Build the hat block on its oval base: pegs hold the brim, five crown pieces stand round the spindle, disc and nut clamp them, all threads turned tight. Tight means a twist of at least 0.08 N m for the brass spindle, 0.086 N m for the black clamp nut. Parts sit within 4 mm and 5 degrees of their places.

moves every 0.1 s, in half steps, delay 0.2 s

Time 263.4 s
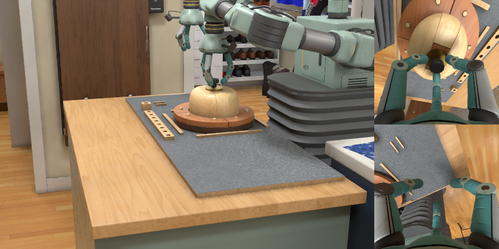C516 R504568751500600500569500573060t500462639i533519639m467519639e546526805 L521581662500600501476501403040t500528647i524486647m476486646e554536601

L504498498500354500500t500495500i496502500m503502501
L502498498500354500500e489536511
L502498498500364500500t500495500i496503500m504502500
L502498498500404500500t500495500i496503500m505503500
Lt500495500i496503500m505503500
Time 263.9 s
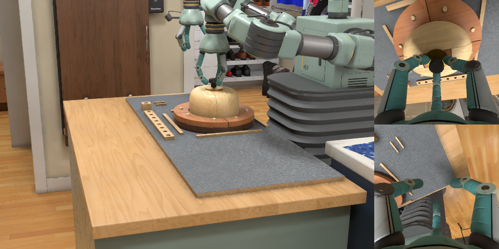C516 R504568751500600500569500573060t500462639i533519639m467519639e546526805 L521581662500600500563500423033t500524647i521488647m479488647e553541601

Lt500499499i499500499m501501499
Lt500494497i492504496m507505496
Lt500489494i485508492m514508492
L502498500500502500500t500485493i482510490m518511490
Lt500486494
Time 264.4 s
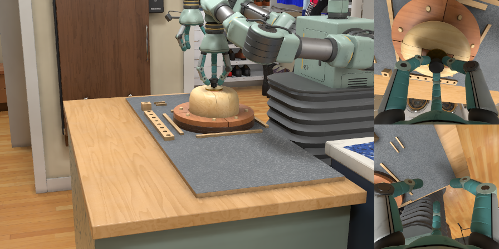C516 R504568751500600500569500573060t500462639i533519639m467519639e546526805 L521581662500600500584500447028t500521646i519489646m481489647e552544602

Li483509491
L504496498
L504496498500526500500
L504496498500574500500
L502496498500620500500
L502496498502646500500
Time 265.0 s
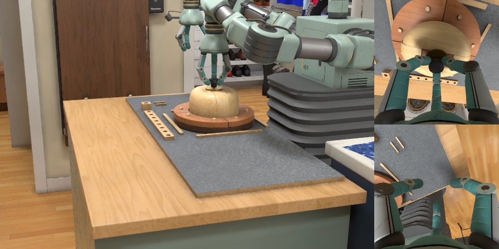C516 R504568751500600500569500573060t500462639i533519639m467519639e546526805 L521581662500600500583500444026t500520646i518489646m482490646e552544602

L504496498502654500500e506470497
L504496500502656500500
L504496500500656500500
L504496500500658500500
L504496498500658500500
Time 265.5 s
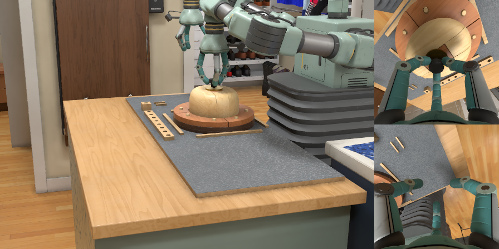C516 R504568751500600500569500573060t500462639i533519639m467519639e546526805 L521581662500600501503501400026t500520646i518489646m481490646e554538601

L504496498500658500500
L504496498500656500500i484510492m518508491
L504496498500656500500e506478503
L504496498502656500500
L504496498502658500500
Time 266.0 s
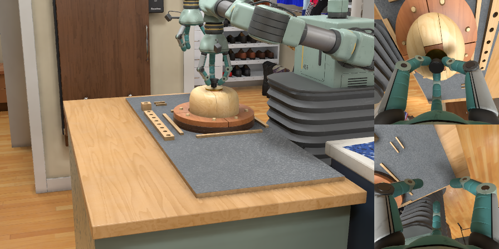C516 R504568751500600500569500573060t500462639i533519639m467519639e546526805 L521581662500600500412500453026t500521646i518489646m481490646e555530601

L504496498500658500500
L504496498500658500500
L504496498500658500500
L504496498500656500500
L504496498500656500500
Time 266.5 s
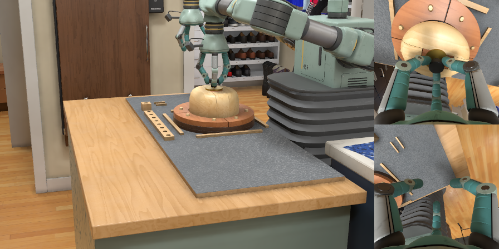C516 R504568751500600500569500573060t500462639i533519639m467519639e546526805 L521581662500600500419501558026t500520646i519490646m482489646e557526601

L504496498500656500500
L502496498500658500500e502494504
L502496498500658500500
L502496496500658500500
L502496496500658500500
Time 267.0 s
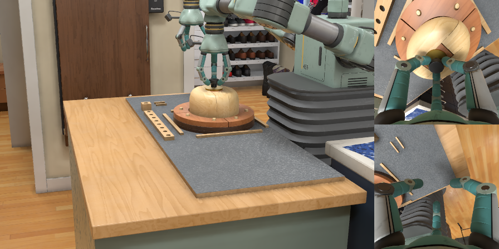C516 R504568751500600500569500573060t500462639i533519639m467519639e546526805 L521581662500600499526501596026t500520646i519490646m482489646e558521602

L502496498500658500500
L502496498500658500500i483509491m516510491
L502496498500628500500t500493497i491505496m509505496
L502496498500578500500t500501500i500501500m501500500
L502496498500508500500t500501500i501499500m499499500
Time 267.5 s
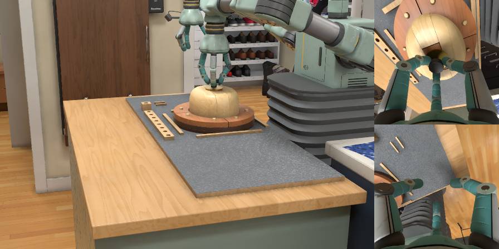C516 R504568751500600500569500573060t500462639i533519639m467519639e546526805 L521581662499600500598501519026t500520646i519490646m482489646e560519602

L502498498500438500500t500502500i502499500m498498500
L504498498500390500500t500503500i503498500m497498500
L504498498500364500500t500505500i504498500m496498500
L504498500500356500500i503498500
L502498500500354500500
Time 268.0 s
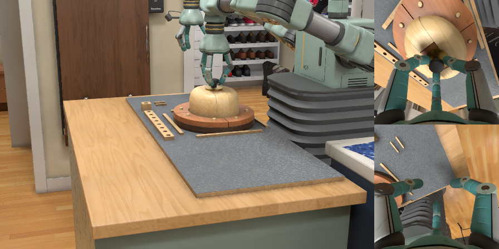C516 R504568751500600500569500573060t500462639i533519639m467519639e546526805 L521581662499600500597501525032t500524646i521488646m479487646e560519602

L502498500500354500500e490522499
L502498498500354500500m499500500
L504498498500356500500
L504498498500356502500
L504498498500356502500
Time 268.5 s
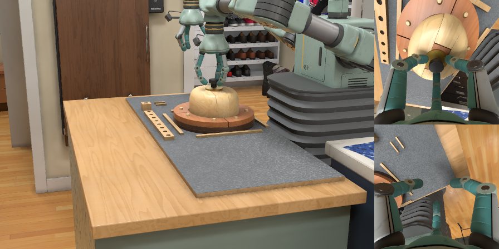C516 R504568751500600500569500573060t500462639i533519639m467519639e546526805 L521581662500600499530500595040t500528647i524486647m476486647e558521602

L502498498500354502500
L502498498500354500500
L502498498500354500500
L504498498500354500500
L502498498500354500500e490528501
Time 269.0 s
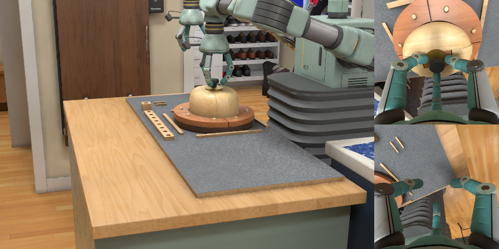C516 R504568751500600500569500573060t500462639i533519639m467519639e546526805 L521581662500600500434500575040t500528647i524486647m476486647e557525601

L504498498500354500500
L502498498500354500500
L502496498500354500500
L502498500500356500500
L504498498500356500500
